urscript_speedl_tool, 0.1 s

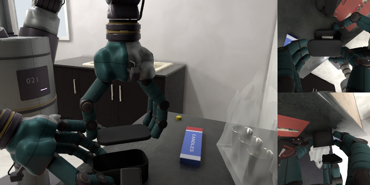R -100 359 510, 77 57 29, -27 -11 96, 80, tips 0 -57 232, 37 49 234, 0 52 235, -37 124 232. L -38 265 556, 0 100 2, -96 0 -27, 143, tips 0 90 232, 37 -76 235, 0 -81 235, -37 -75 235. Camera 1228, 0 29 96, 100 0 0

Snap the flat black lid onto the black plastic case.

speedl(in_tool([0.001, -0.001, -0.001, 0.00, 0.00, 0.00]), a=5) # right
rq_move(172) # right
set_thumb([0.000, 0.000, 0.000]) # right
set_index([0.000, 0.000, 0.000]) # right
set_middle([0.000, 0.000, 0.000]) # right
set_ring([0.000, 0.000, 0.000]) # right
speedl(in_tool([0.079, 0.057, 0.102, 0.00, 0.00, 0.00]), a=5) # left
rq_move(93) # left
set_thumb([0.000, 0.000, 0.000]) # left
set_index([0.000, 0.000, 0.000]) # left
set_middle([0.000, 0.000, 0.000]) # left
set_ring([0.000, 0.000, 0.000]) # left
